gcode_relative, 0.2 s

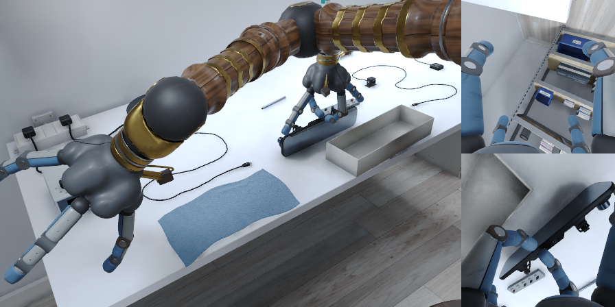R 677 69 77, 0 0 -100, 100 2 0, 11, tips 0 -16 163, 146 0 157, 0 15 162, -146 0 158. L 451 835 281, 41 65 -64, -47 -46 -76, 195, tips 0 110 179, 110 0 179, 0 -110 179, -110 0 179. Camera -112 824 712, 72 -39 -57, -53 -85 -8

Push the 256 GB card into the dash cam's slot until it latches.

T1 G91 G1 X0.1 Y0.7 Z-1.3 A0.0 B0.0 C0.0 S12.3
